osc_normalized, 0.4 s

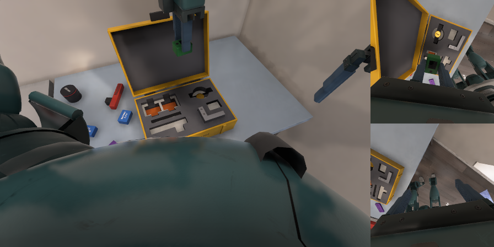R 374 -183 273, 0 0 -100, 0 -100 0, 110. L 434 188 265, 1 0 -100, -65 -76 0, 31. Base. Head 24 59. Camera 91 28 496, 47 21 -86, 41 -91 0

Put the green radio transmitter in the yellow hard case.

[0.000, 0.000, 0.000, 0.000, 0.000, 0.000, -1.00, 0.022, -0.457, -0.380, 0.000, 0.010, -0.069, 0.64, 0.000, 0.000, 0.000, 0.000, 0.000]
